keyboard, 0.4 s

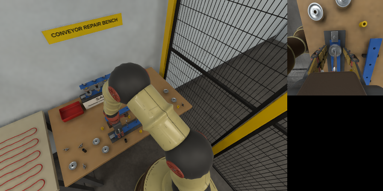R -176 895 379, 0 100 -1, -55 1 84, 60. Base. Camera 937, 0 79 62, 100 0 0

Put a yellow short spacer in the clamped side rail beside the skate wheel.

> r56
